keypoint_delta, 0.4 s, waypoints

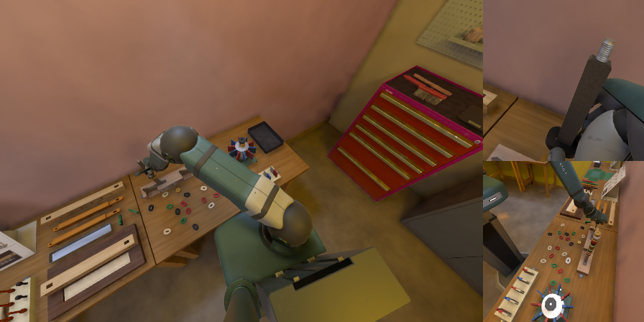R -495 796 429, -37 90 -21, -50 0 87, 13, tips 17 26 107, 18 65 108, 6 44 68. Base. Camera 978, 0 84 54, 100 0 0

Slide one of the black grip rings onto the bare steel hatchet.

R501552501496501503501501496t500500499i501496499m500500500 B500500500
